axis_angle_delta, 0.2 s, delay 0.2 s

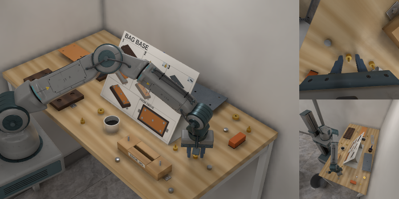R 574 -375 22, 13 16 -98, -78 63 -1, 35. Base. Camera -254 -1243 1202, 46 64 -62, 81 -58 0

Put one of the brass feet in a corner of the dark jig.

position: 0.1 0.1 -0.2; rotation: -0.77 0.64 0.00 11.8
